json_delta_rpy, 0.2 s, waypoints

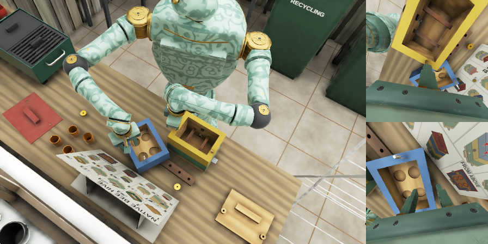R 541 -172 105, 3 7 -100, 68 -73 -3, 46. L 439 -1 186, 0 0 -100, 100 -5 0, 0. Base. Camera 940 78 1175, -47 -5 -88, -22 97 7

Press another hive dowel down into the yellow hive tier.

{"right": {"position": {"x": 0.1, "y": -0.4, "z": 0.4}, "rotation": {"roll": -0.2, "pitch": 0.2, "yaw": 0.0}}, "left": {"position": {"x": 0.0, "y": 0.1, "z": -0.7}, "rotation": {"roll": 0.3, "pitch": 0.2, "yaw": -0.1}}, "base": {"forward": 0.0, "left": 0.1, "turn_left": 0.0}}
